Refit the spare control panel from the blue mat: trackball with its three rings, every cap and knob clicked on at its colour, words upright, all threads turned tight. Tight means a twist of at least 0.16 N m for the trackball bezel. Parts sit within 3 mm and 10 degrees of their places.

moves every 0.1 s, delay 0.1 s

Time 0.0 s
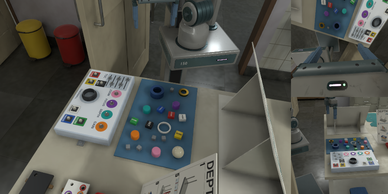C547 R511589415500600501401501484110e554515490

hold
R502504499
R506511499
R513522497500501500500
R519533496500502500460
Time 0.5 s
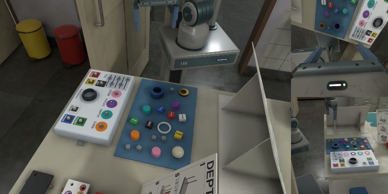C547 R512592415500600501401501484110e554515489

R524543495500503500460
R527548494500504500473
R528550494500505500500
R529550494500505500500
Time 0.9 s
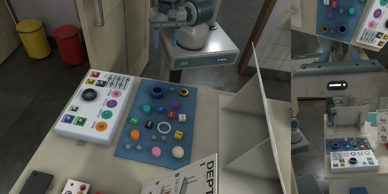C547 R522610413500600501401501489053e557515485

R528550494500505500500
R528550494500505500500
R528551494500505500500
R528551495499505499500e527512458
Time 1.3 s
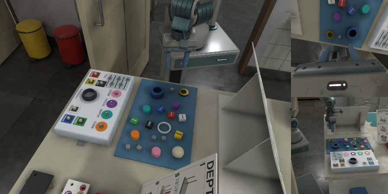C547 R534630410500600502400500496053e565516472

R524546496499505499500e523513461
R519537496499504500500
R513526497
R508515498500501500500
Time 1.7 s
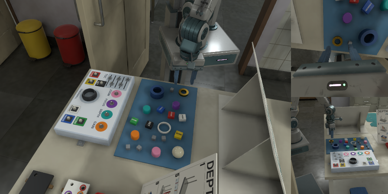C547 R543648409500600501400500503053e575521456

R504507499
hold
hold
R500501500
R499507501499500500500
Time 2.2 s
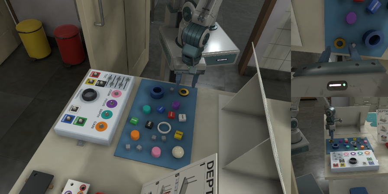C547 R545651408500600501400500503053e576523452

R499514501
R499520501
R500521500
R500516500
